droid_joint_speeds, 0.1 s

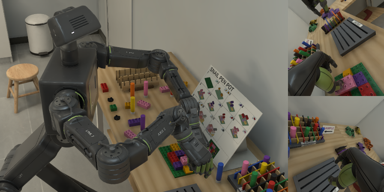R joints 95 57 -93 114 56 -91 92, 503 -285 184, 1 1 -100, 82 -57 0, 26, tips 15 18 124, 15 75 125, 6 44 74, -10 40 66, -21 39 60. L joints 82 13 -98 80 83 -41 3, 505 -93 62, 0 -1 -100, -40 91 0, 26, tips 15 -18 124, 15 -75 125, 7 -43 74, -10 -41 63, -22 -40 57. Torso joints 365. Base. Camera 339 -1304 1143, -3 84 -54, 100 4 2

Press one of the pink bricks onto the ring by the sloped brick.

[-0.01, -0.01, 0.00, -0.04, 0.00, 0.02, -0.02, 0.73, 0.000, 0.000, 0.000, 0.000, 0.000, 0.000, 0.000, 0.000, 0.000, 0.000, 0.000, 0.000, 0.000, 0.000, 0.000, -0.09, -0.05, -0.02, -0.13, 0.01, 0.02, -0.08, 0.73, 0.000, 0.000, 0.000, 0.000, 0.000, 0.000, 0.000, 0.000, 0.000, 0.000, 0.000, 0.017, 0.000, 0.000, 0.000, -0.001, 0.000, 0.000, 0.00]
